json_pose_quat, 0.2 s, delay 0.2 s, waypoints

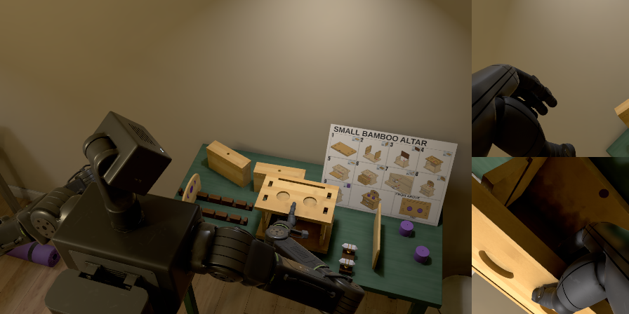R 513 -264 167, 98 0 18, 18 -3 -98, 11, tips 12 25 105, 18 49 105, 3 49 105, -11 48 102, -23 49 91. L 511 271 264, 66 -24 -71, -67 24 -70, 43, tips 12 -11 104, 18 -67 105, 3 -67 105, -10 -67 102, -24 -69 92. Base. Camera -416 -428 1342, 66 25 -70, 30 -95 -6
{"right": {"position": [0.513, -0.264, 0.167], "rotation": [0.533, -0.462, 0.446, -0.551], "gripper": 0.011, "thumb": [0.012, 0.025, 0.105], "index": [0.018, 0.049, 0.105], "middle": [0.003, 0.049, 0.105], "ring": [-0.011, 0.048, 0.102], "little": [-0.023, 0.049, 0.091]}, "left": {"position": [0.511, 0.271, 0.264], "rotation": [0.218, -0.532, 0.757, -0.311], "gripper": 0.043, "thumb": [0.012, -0.011, 0.104], "index": [0.018, -0.067, 0.105], "middle": [0.003, -0.067, 0.105], "ring": [-0.010, -0.067, 0.102], "little": [-0.024, -0.069, 0.092]}, "base": [0.000, 0.000, 0.000]}

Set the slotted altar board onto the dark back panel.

{"right": {"position": [0.513, -0.264, 0.161], "rotation": [0.534, -0.462, 0.444, -0.552], "gripper": 0.000, "thumb": [0.010, 0.045, 0.097], "index": [0.017, 0.038, 0.101], "middle": [0.004, 0.044, 0.102], "ring": [-0.010, 0.046, 0.101], "little": [-0.023, 0.048, 0.092]}, "left": {"position": [0.510, 0.271, 0.265], "rotation": [0.219, -0.531, 0.757, -0.313], "thumb": [0.013, -0.011, 0.104], "middle": [0.002, -0.066, 0.105]}, "base": [0.000, 0.001, 0.000]}
